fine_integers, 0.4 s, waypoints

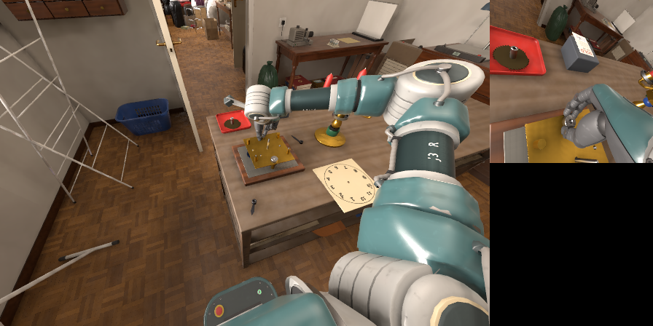R 572 -261 930, 0 0 -100, 71 -71 0, 17, tips 15 31 125, 24 60 125, 7 64 125, -10 43 56, -22 42 51. Base. Head -20 50. Camera 126 -30 1356, 60 -22 -77, -34 -94 0
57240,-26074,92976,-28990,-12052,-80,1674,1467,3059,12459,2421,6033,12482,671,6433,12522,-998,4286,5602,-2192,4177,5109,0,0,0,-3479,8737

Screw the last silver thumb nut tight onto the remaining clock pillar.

57207,-26134,92800,-31381,876,-36,155,1560,4342,12097,2292,5610,12430,572,5723,12314,-1007,4308,5576,-2156,4183,5125,-26,-2,-3,-3475,8731
